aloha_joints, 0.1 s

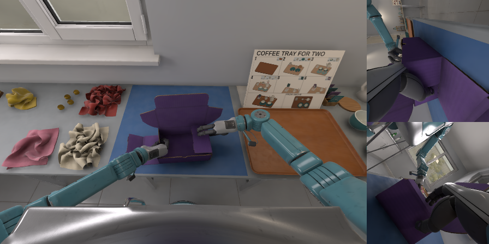R joints 29 27 -35 65 114 -71 -115, 434 -100 856, 16 61 -78, -22 79 57, 56, tips 15 11 124, 21 83 126, 4 82 125. L joints 9 35 -52 103 -3 -20 -31, 414 107 807, 78 6 -63, -8 100 0, 0, tips 13 -40 123, 21 -52 125, 3 -52 124. Torso joints 383. Base. Head 0 56. Camera 114 0 1427, 56 0 -83, 0 -100 0
[0.157, 0.619, -0.906, 1.791, -0.052, -0.350, -0.549, 0.00, 0.013, -0.040, 0.123, 0.021, -0.052, 0.125, 0.003, -0.052, 0.124, 0.507, 0.464, -0.618, 1.139, 1.992, -1.234, -2.014, 0.58, 0.015, 0.011, 0.124, 0.021, 0.083, 0.126, 0.004, 0.082, 0.125, 0.383, 0.000, 0.000, 0.000, 0.000, 0.981]

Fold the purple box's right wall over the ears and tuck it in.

[0.155, 0.612, -0.906, 1.758, -0.056, -0.332, -0.549, 0.00, 0.019, -0.070, 0.108, 0.019, -0.032, 0.114, 0.004, -0.042, 0.120, 0.489, 0.512, -0.686, 1.309, 1.846, -1.063, -1.881, 0.58, 0.015, 0.011, 0.124, 0.021, 0.082, 0.126, 0.004, 0.082, 0.125, 0.382, 0.000, 0.000, 0.000, 0.000, 0.980]
